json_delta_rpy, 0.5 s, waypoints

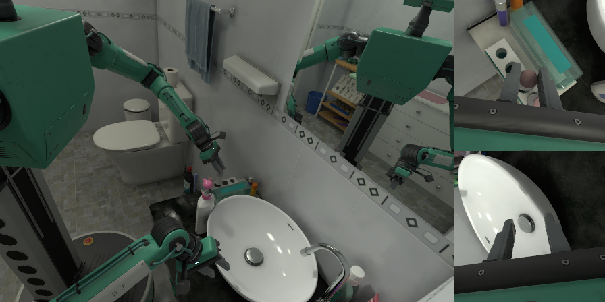R 557 -219 184, 62 5 -78, -77 -12 -62, 40. L 575 256 139, 59 -21 -78, -32 -95 2, 23. Base. Camera 487 -559 852, 10 80 -60, 99 -3 13

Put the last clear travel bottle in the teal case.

{"right": {"position": {"x": 0.1, "y": -0.1, "z": -0.1}}, "left": {"position": {"x": -4.8, "y": -0.7, "z": -15.2}, "grip": 0.17}}
